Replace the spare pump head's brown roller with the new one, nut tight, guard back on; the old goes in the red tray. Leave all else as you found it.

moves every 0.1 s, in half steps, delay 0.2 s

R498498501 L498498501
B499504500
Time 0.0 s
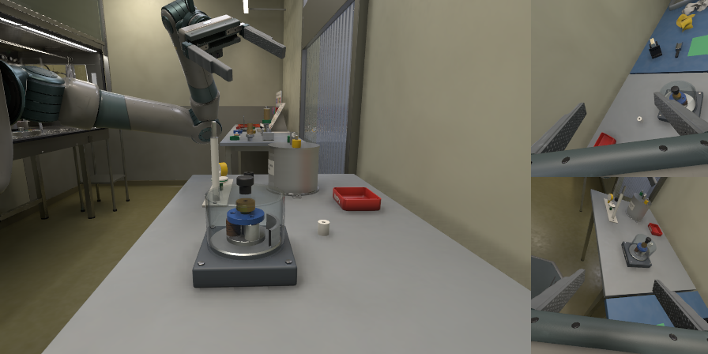C513 R433504292538559571592472474128e355526219 L497481405568544442427537443128e450516499

B496515500
B492530500
B489544500
B487553500
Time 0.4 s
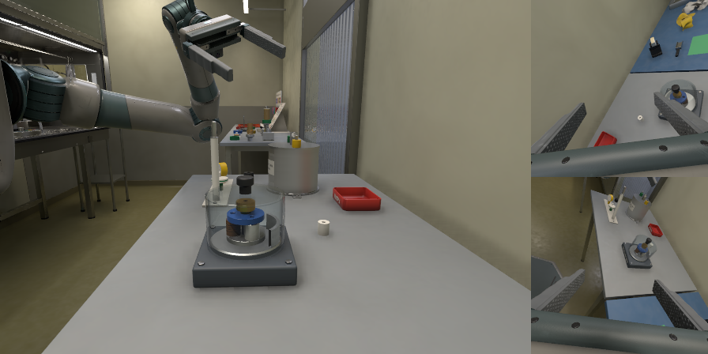C513 R433505295538559571592472474128e355526221 L497481407568545442427538443128e450516501

B486556500
B486554500
B488548500
B491538500
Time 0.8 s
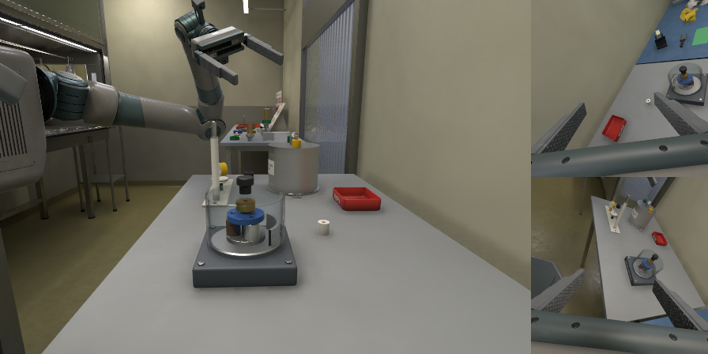C513 R433504320538559571592471474128e356526243 L497482433568544442427537442128e450516523

B494524501
hold
hold
R499502493502502499500 B500500500
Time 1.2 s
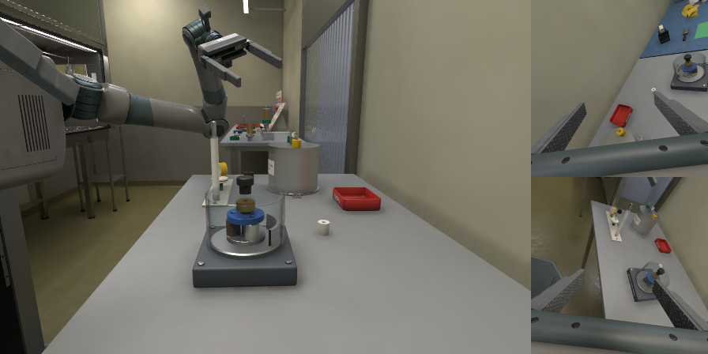C513 R434504336538560571592472474128e356526260 L498482448568544442427537442128e451516540

R516504510503512500500
R536506528504526505500
R552512532505536506500
R560516529508542506494
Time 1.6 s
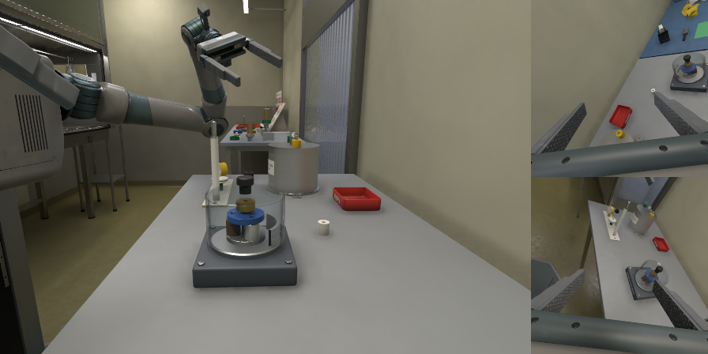C513 R435505335541559570591472470128e356526261 L497481446568545442427537443128e450516540

R561518527509544505500
R561516527509544505484
R561516527507544505500
R561516530507544505486
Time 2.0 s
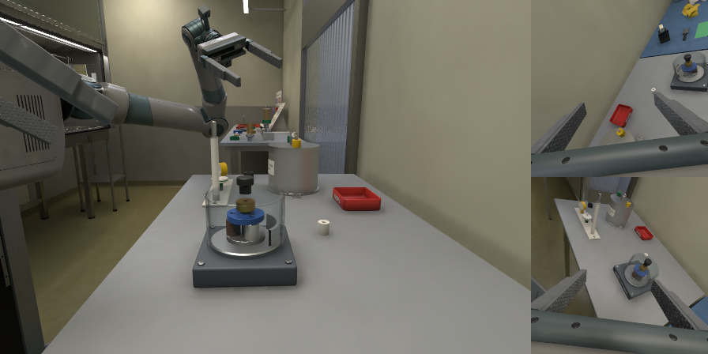C513 R446508340555558560582478446109e359527262 L497481447568544442427537442128e450516541

R560516529507544505500
R560516529509544505486
R560516526509546505500
R558518527509546505486
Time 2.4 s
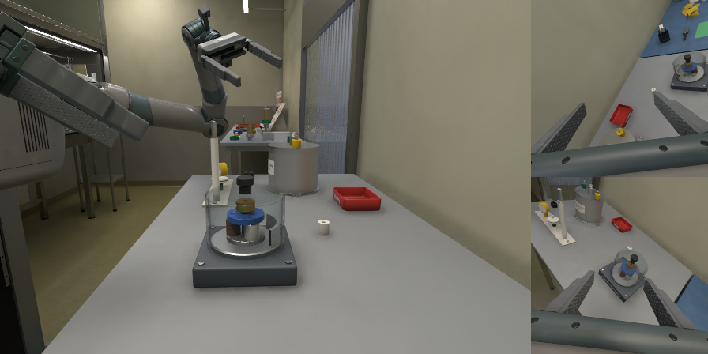C513 R458511345568558546565484426080e369528265 L497481447568544442427537442128e450516541

R558518527508546506500
R558518527508544506486
R557518525508544506500
R556518524508544506496
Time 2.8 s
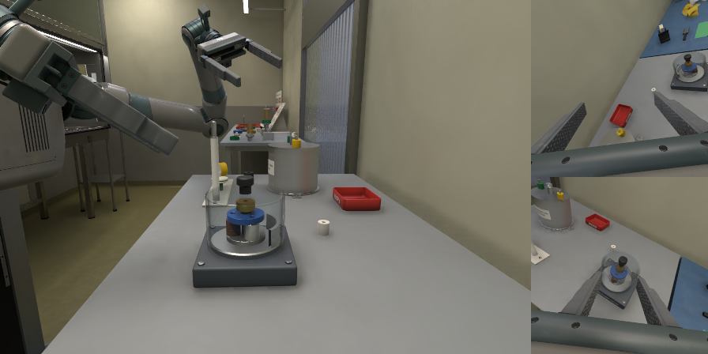C513 R469515350576558529542491410052e384530273 L497481447568544442427537442128e450516541

R554518525507544505500
R554518525507544505500e578480560
R547516523507540505500e565462545
R538512518505534503500e550456529
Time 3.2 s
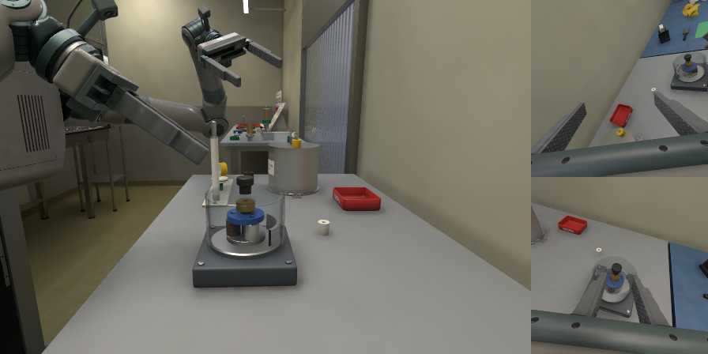C513 R480519355579561511516497401047e401531285 L497481447568544442427537442128e450516541

R522506511504520502500e531472521
Re513488510
hold
R496500498500500500500
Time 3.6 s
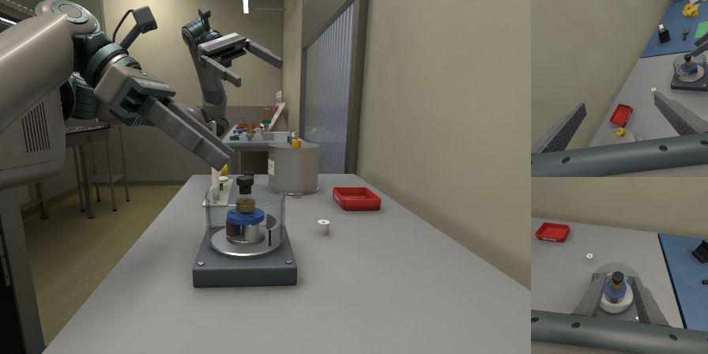C513 R486521358578562498497500400047e411525292 L498481447568544442427537442128e450516541

hold
R502502499500500500496
R518518500e494490489
R534538500e491492489
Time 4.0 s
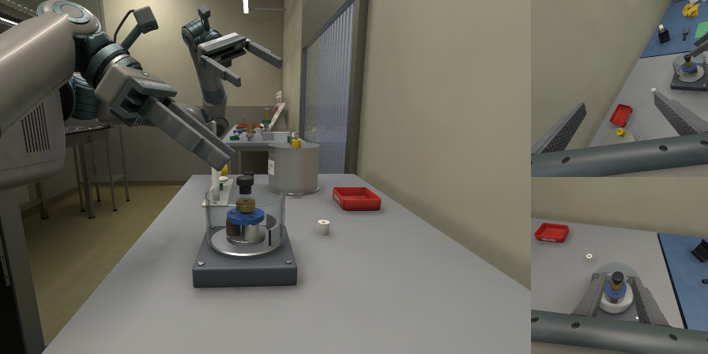C513 R486521358578562498497500400045e411525292 L497481447568544442427537442128e450516541

R538544499
R533538499
R520522499 L497498500
R507508499500500500497
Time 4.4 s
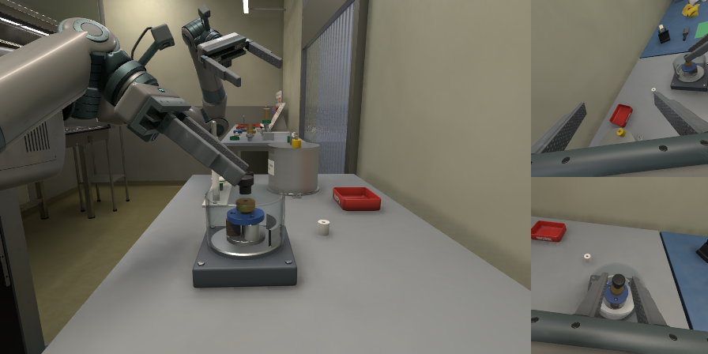C513 R492527358578563497497500400043e410524291 L497481447568544442427537442128e450516541

hold
R497498500500500500460
R497498500
hold
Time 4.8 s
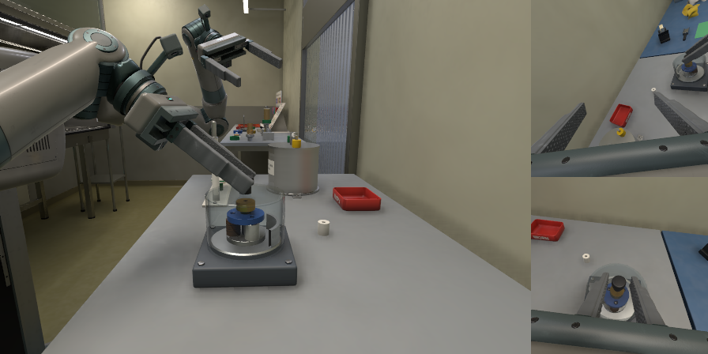C513 R494529358578563497497500400027e410526291 L497481447568544442427537442128e450516541

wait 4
R497498500
R496496498
hold
hold
hold
R497460500
R503422497
R518390493500502500500
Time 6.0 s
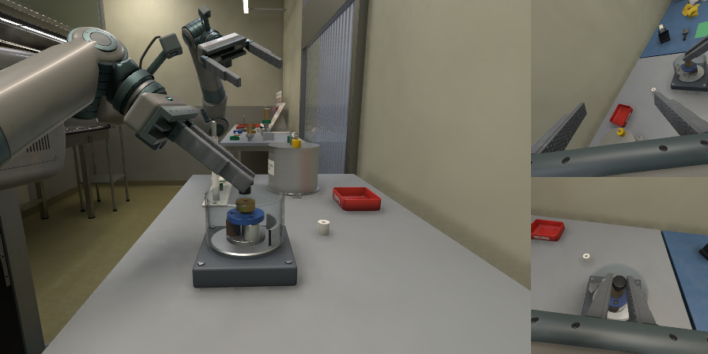C513 R494529358578563498497500400024e410526291 L498482447568544442427537442128e450516541

R538388487
R568406475502504499500
R591434466
R608472461500504497500
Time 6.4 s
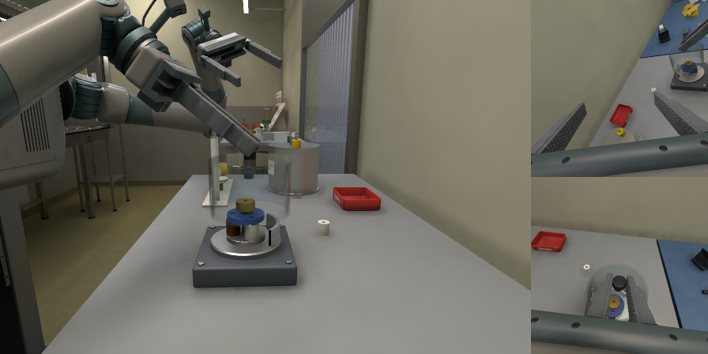C513 R497514357577563497496500400024e415515293 L497481447568544442427537442128e450516541

R612506460
R609540462499504498500
R599566463
R581590470500504497500
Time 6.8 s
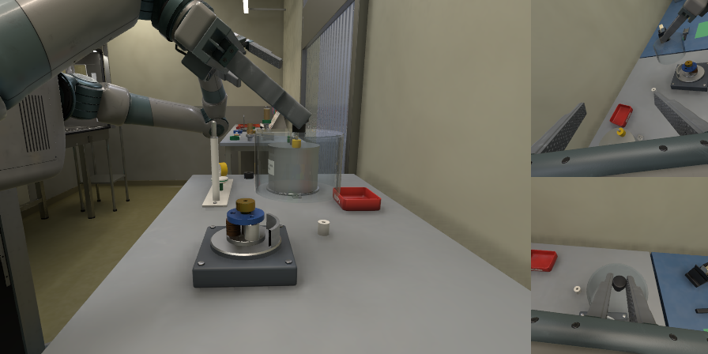C513 R515506351577563496494500400024e420509297 L498482447568544442427537442128e450516541

R562604475
R539608484
R518598490499502498500
R503574497
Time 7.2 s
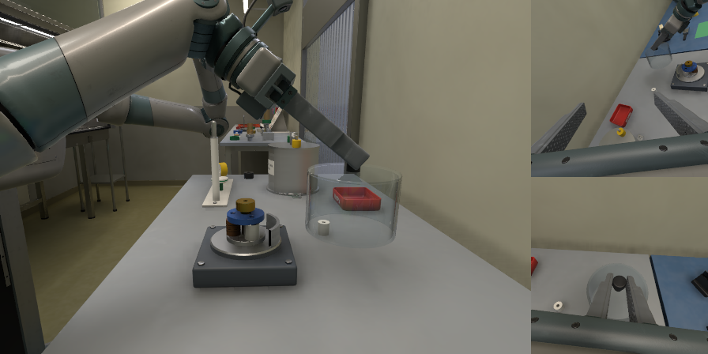C513 R532521345577563494492501400024e421516301 L498482447568544442427537442128e450516541

R497548497
R497522500
R496510498500500500516
R497502500
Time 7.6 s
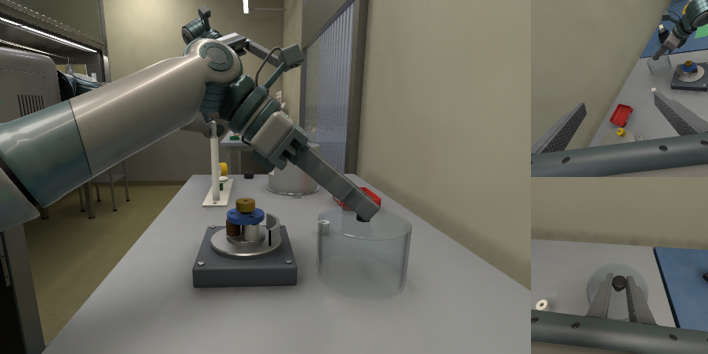C513 R534535344578562493491500400024e419524301 L498481447568544442427537442128e450515541

hold
hold
hold
hold
R492482499503506510500
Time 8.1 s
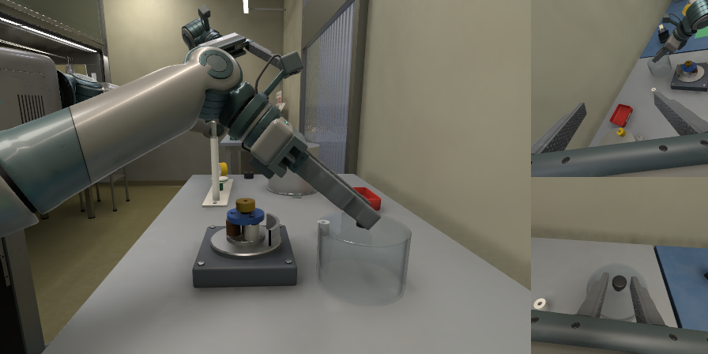C513 R534537344578562493491500400040e419525301 L497481447568544442427537442128e450516541

R484466500508510522500
R471452506510514531500
R458456511511516535500
R443466516512518537500
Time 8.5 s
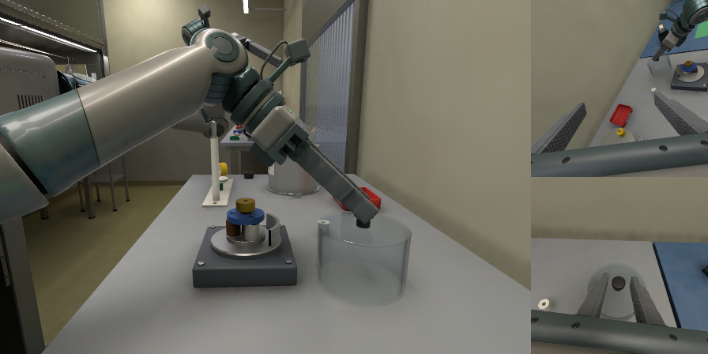C513 R533533344572569492487502401040e421522303 L498481447568544442427537442128e450516541

R433476519512518537503
R428486520511518538500
R425494523511516538500e519456520
R425500523511516538500e513454513
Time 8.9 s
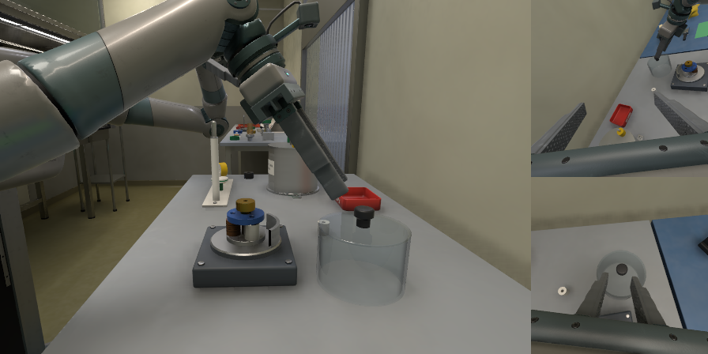C513 R523528347554583491476505403043e426512308 L498482447568544442427537442128e450516541

R425506523511518538500e508452506
R424508521512518537500e508458506
R424512524512518537500e505468506
R425514523512518537500e504474505
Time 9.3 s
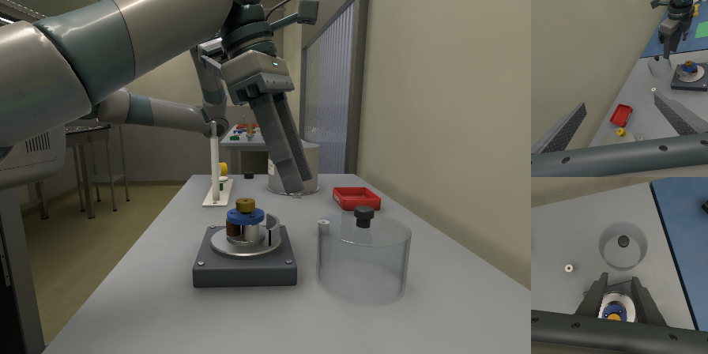C513 R510528352533594492465504407043e429504310 L498481447568544442427537442128e450515541

R428512523512516537500e506474508
R434514521511514535500e503476503
R446510516509512529500e501476502
R465506511e500484500
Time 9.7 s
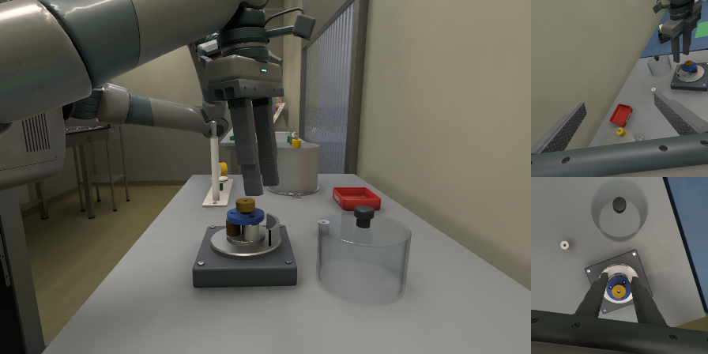C513 R498531356510599497454502411043e429499310 L497482447568544442427537442128e450516541

R483502504504504507500
hold
hold
hold
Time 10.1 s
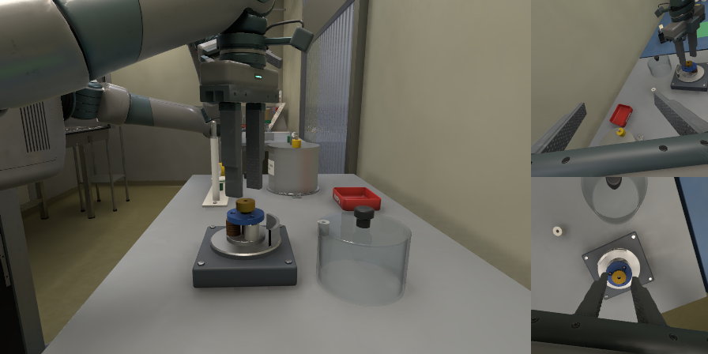C513 R492532358500600500450500413043e429496310 L497481447568544442427537442128e450516541

R497514500e500496497
R497528500e496496493
R499536498e495496488
R499532498e496498493
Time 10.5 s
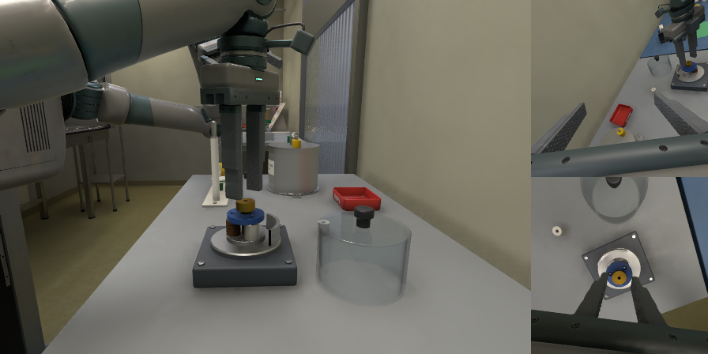C513 R492534358500600500450500413043e429496310 L497482447568544442427537442128e450516541

R499520498
R497508500
hold
R497500500500500500460
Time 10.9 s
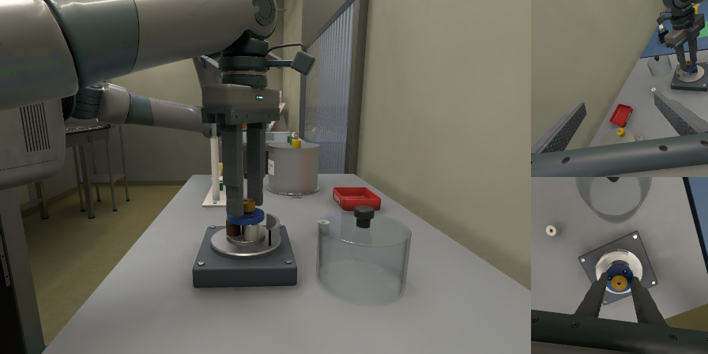C513 R492539358500600500450500413043e428495308 L498482447568544442427537442128e450515541

R499498498500500500460
R499498498500500500468
hold
hold
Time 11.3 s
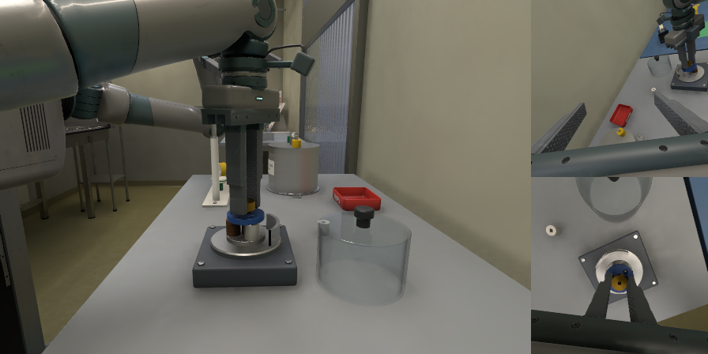C513 R492539358500600500450500413027e428495308 L497481447568544442427537442128e450515541

hold
R499498498500458500500e497460497
R499498498500414500500e495450494
R499498498500384500500
R499498498500378500500
R499498498502378499500
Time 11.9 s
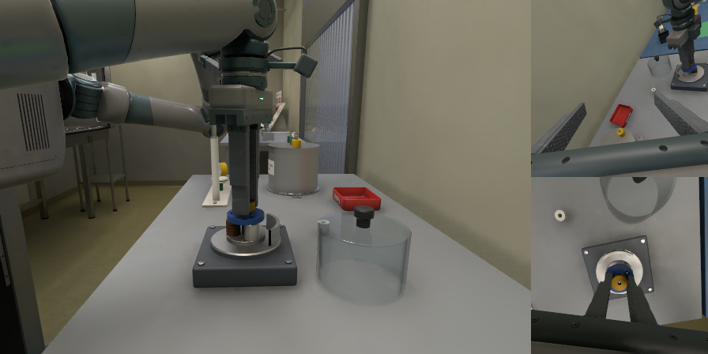C513 R492539358500600500479500402027e427490307 L497481447568544442427537442128e450515541

R499498498502376499500
R499498498500376500500
R499498498500376500500
R497498500501378502500
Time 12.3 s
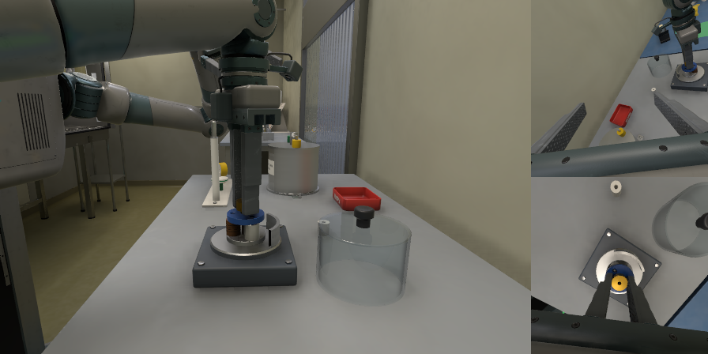C513 R492539358500600500553500415027e427489306 L497481447568544442427537442128e450515541

R497498500501378502500
R497498500501376502500
R497498500501376502500
R497498500501376502500
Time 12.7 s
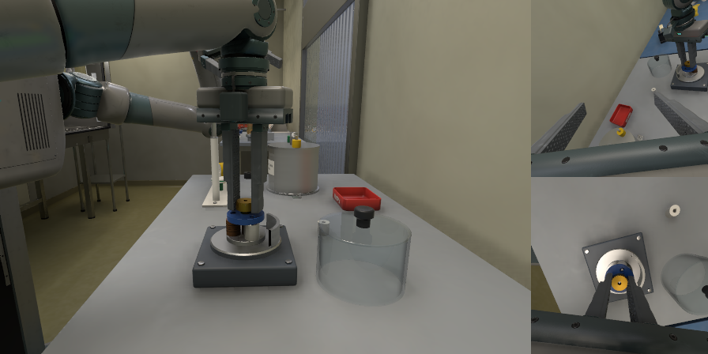C513 R492539358500600500597500475027e427489307 L497481447568544442427537442128e450515541

R497498500501376502500
R497498500501376502500
R499498498501378502500
R499498498500378500500
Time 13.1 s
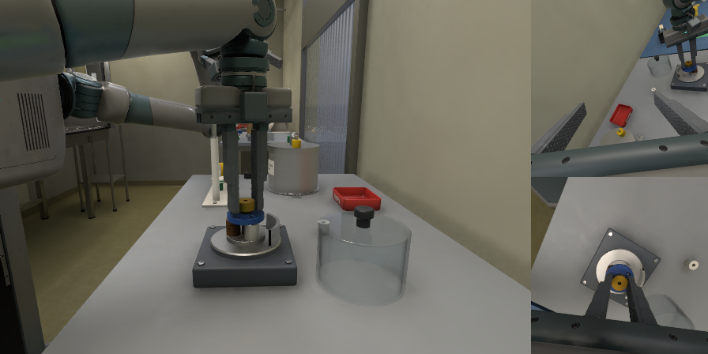C513 R492539358500600500587500549027e427489306 L497481447568544442427537442128e450515541

R499498498500378500500
R499498498500376500500
R499498498500376500500
R499498498500376500500
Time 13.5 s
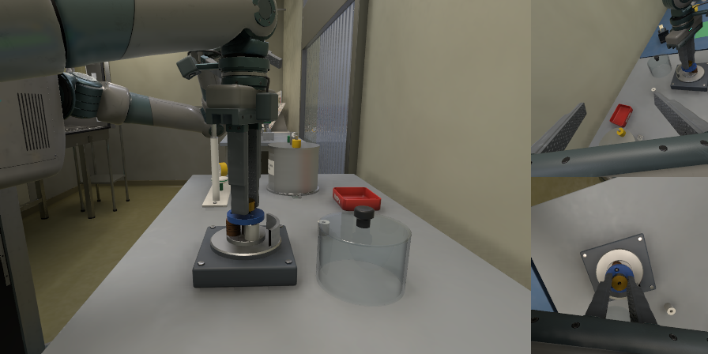C513 R492539358500600500529500596027e427489307 L497481447568544442427537442128e450515541

R499498498500384500500
R499498498500420500500
R499498498500460500500
hold
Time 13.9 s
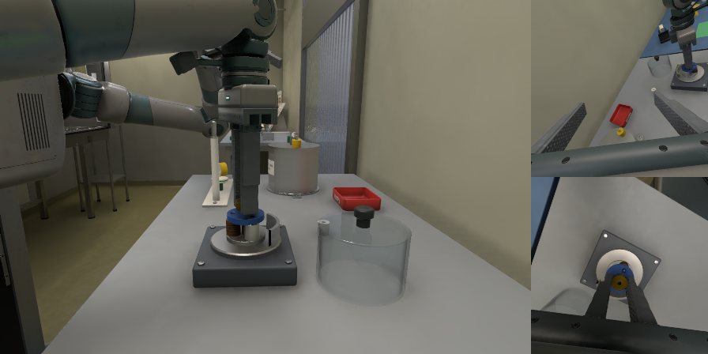C513 R492539358500600500457500590027e427489307 L497481447568544442427537442128e450515541

hold
hold
R499498498500504500510
R499498498500514500500
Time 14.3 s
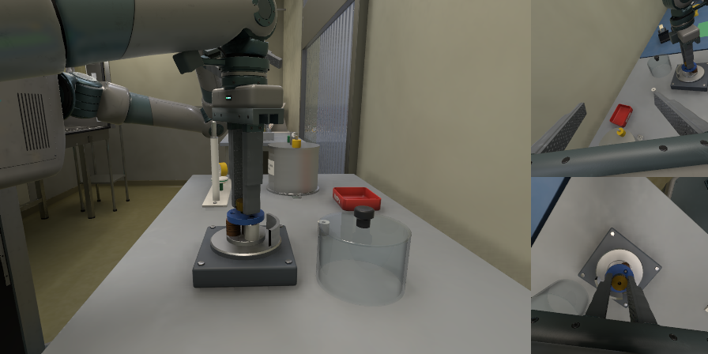C513 R492539358500600500448500585027e427489307 L497481447568544442427537442128e450515541

R496498498500552500500
R496498498500594500500
R496498498500622500500e498478501
R497498500500630500500
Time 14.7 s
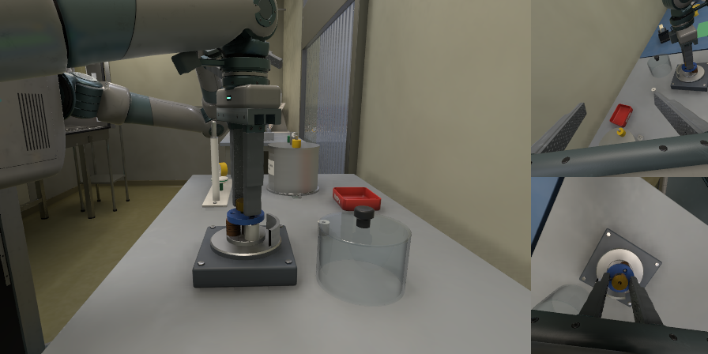C513 R493539358500600500465500594037e427488307 L498482447568544442427537442128e450515541

R499496498500632500500
R497498500500634500500
R497498497500634500500
R496498498500634500500
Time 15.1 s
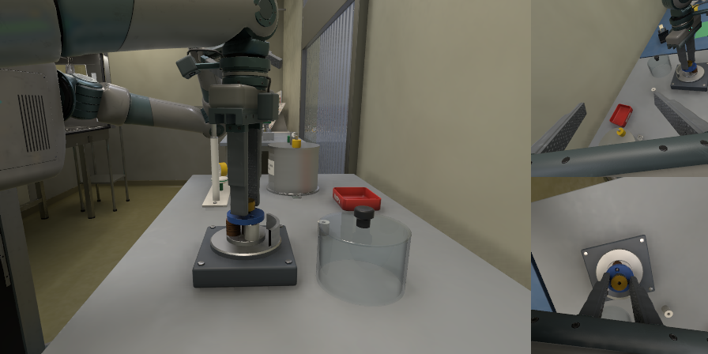C513 R493539358499600500543501590037e427485307 L497482447568544442427537442128e450516541

R496498498499632498500
R497498500499632498500e497492500
R497498500500632500500
R497498500502634499500
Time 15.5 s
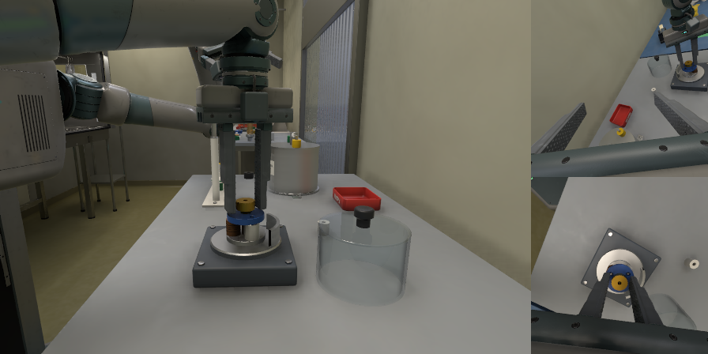C513 R492539358499600500595501530037e427485306 L498482447568544442427537442128e450515541

R499498498500634500500
R499498498499634498500
R499498498500632500500
R497498500500632500500
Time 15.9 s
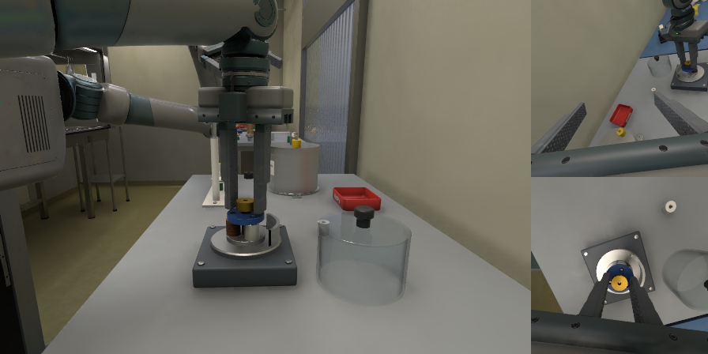C513 R493539358499600500586501450037e426483306 L497481447568544442427537442128e450516541

R496498498500634500500
R496498498499634498500
R496498498499634498500
R497498500500632500500
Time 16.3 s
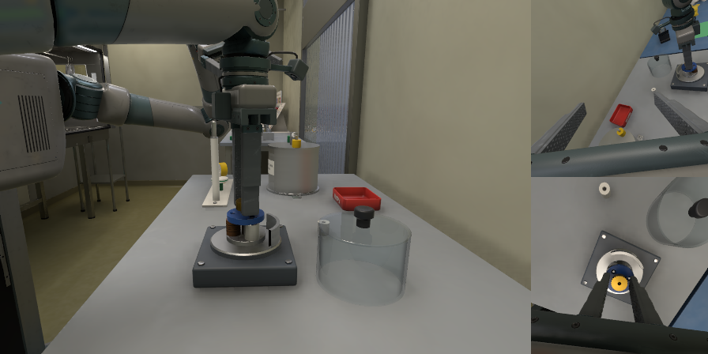C513 R493539358500600500521500402037e426482306 L498481447568544442427537442128e450516541

R499498498500632500500
R499498498500632500500
R499498498499634498500
R497498500500634500500e500488503
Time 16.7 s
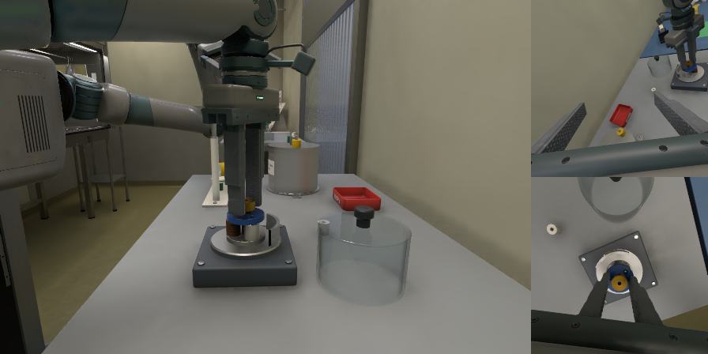C513 R493539358500600500443500418037e426481306 L497481447568544442427537442128e450516541

R496498498500634500500
R496498498500632500500
R496498498500632500500
R499498498500626500500
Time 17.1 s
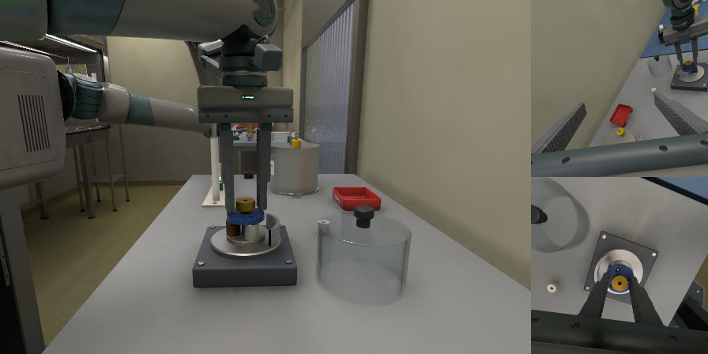C513 R493539358500600500401500487037e425479306 L498481447568544442427537442128e450515541

R499498498500588500500
R497498500500544500500
hold
R497498500500502500463
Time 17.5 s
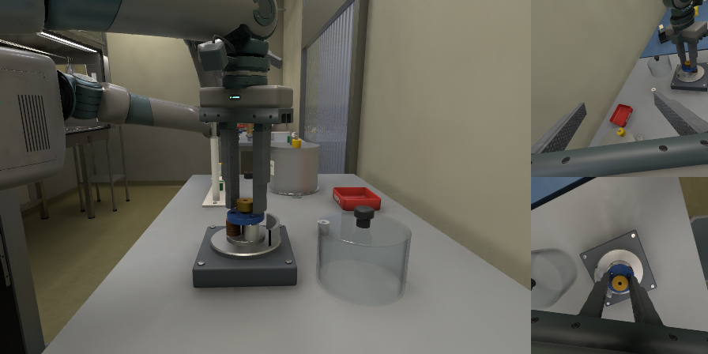C513 R493539358500600500414500552037e425478306 L498482447568544442427537442128e450516541

hold
hold
hold
R497498497500492500500
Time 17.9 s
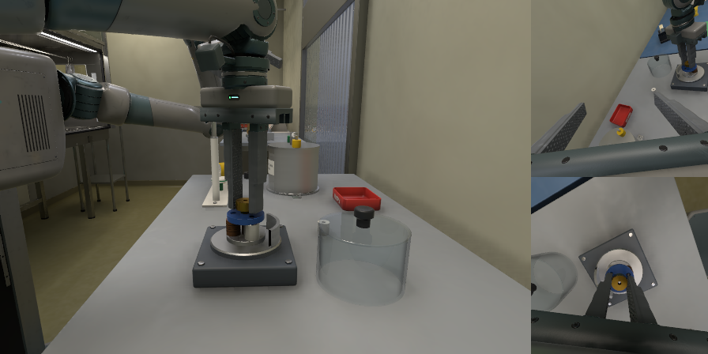C513 R492539358500600500416500554027e425478306 L497481447568544442427537442128e450516541

R497498497500454500500
R497498497500410500500
R499498498500378500500
R499498498500368500500
R499498498500366500500
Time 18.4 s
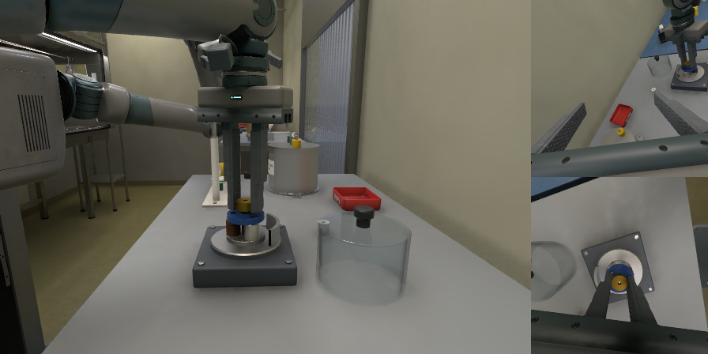C513 R492539358500600500405500532027e425478306 L498482447568544442427537442128e450516541

R499498498500366500500
R499498498500366500500
R499498498500366500500
R499498498500366500500
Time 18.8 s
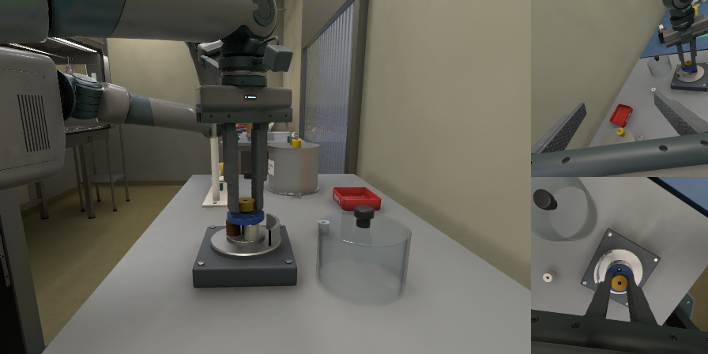C513 R492539358500600500412500452027e426480306 L497481447568544442427537442128e450515541

R499498498501366502500
R499498498501366502500
R499498498500366500500
R499498498502366499500
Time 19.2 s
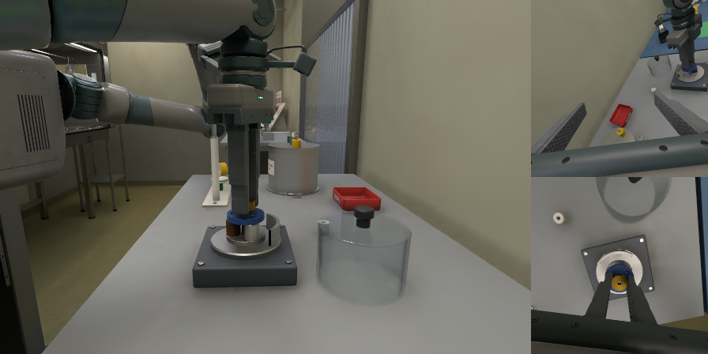C513 R492539358500600500477500403027e426482306 L497481447568544442427537442128e450516541

R499498498502366499500
R499498498502366499500
R499498498503366500500
R499498498501366502500
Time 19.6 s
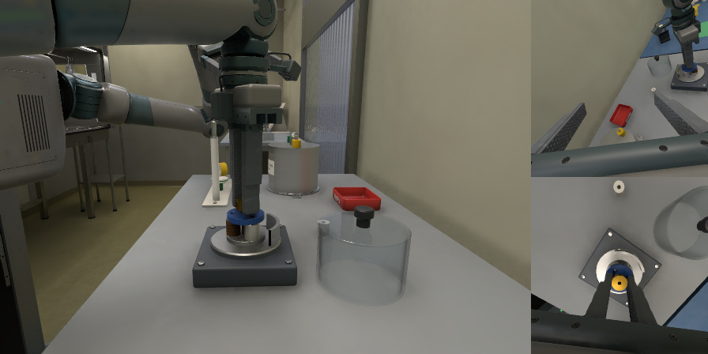C513 R492539358500600500556500417027e426483306 L497481447568544442427537442128e450516541

R497498500501366502500
R497498500501366502500
R497498500501366502500
R497498500501366502500
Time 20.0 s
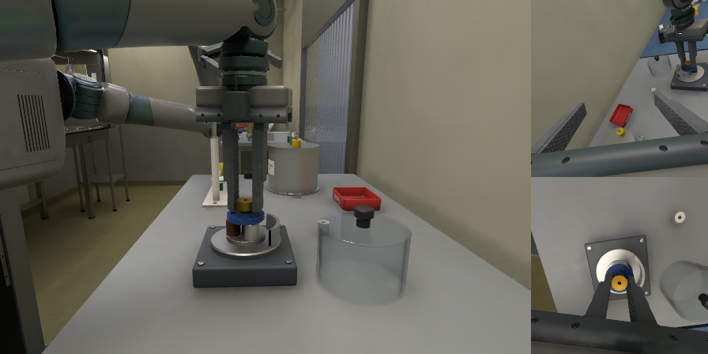C513 R492539358500600500599500486027e426484306 L497481447568544442427537442128e450516541

R497498500500366500500e505502506
R499498498500366500500
R499498498500366500500
R499498498500366500500
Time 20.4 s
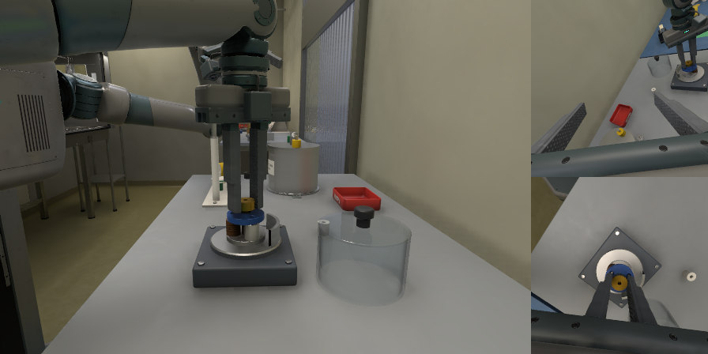C513 R492539358500600500577500563027e426485306 L498482447568544442427537442128e450515541

R499498498500366500500
R499498498500366500500
R499498498500374500500
R499498498500412500500
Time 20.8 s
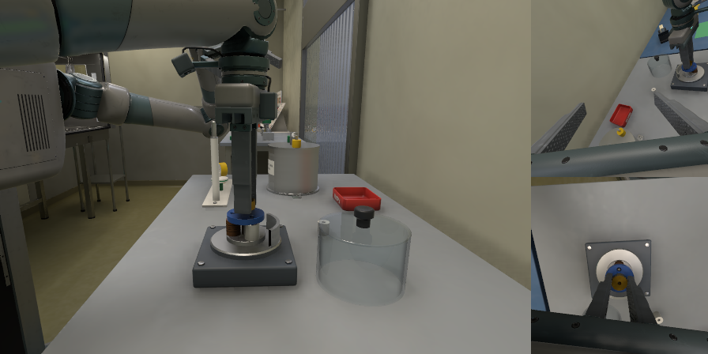C513 R492539358500600500505500600027e427486306 L497481447568544442427537442128e450515541

R499498498500456500500
hold
hold
hold
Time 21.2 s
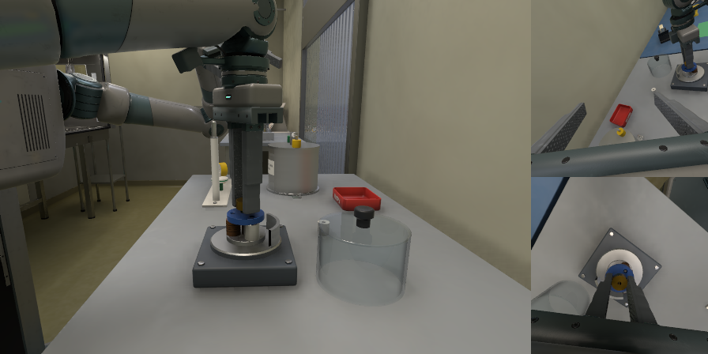C513 R492539358500600500449500586027e427486306 L497481447568544442427537442128e450515541

R499498498500504500510
R499498498500514500500
R496498498500552500500
R496498498500594500500
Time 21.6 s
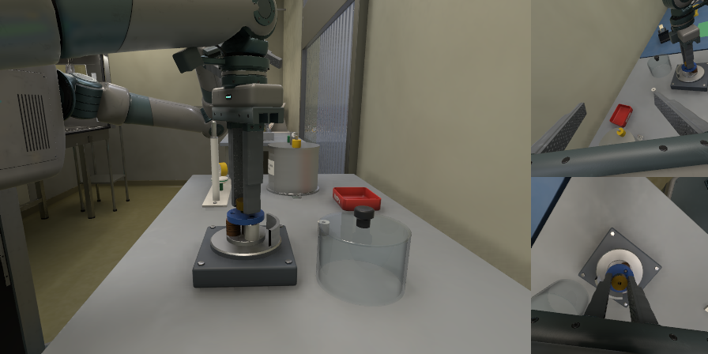C513 R493539358500600500449500586037e427486306 L497481447568544442427537442128e450515541

R496498498500622500500
R497498500500632500500
R497498500500634500500e500490503
R497498500500634500500
